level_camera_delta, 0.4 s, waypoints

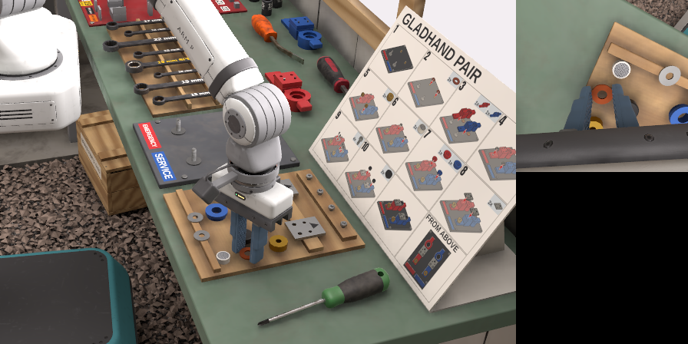R 26 745 880, 0 100 -1, -77 0 64, 24. Base. Camera 775, 3 57 82, 100 -5 0

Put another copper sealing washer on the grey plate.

R502465561500513500497 B500500500
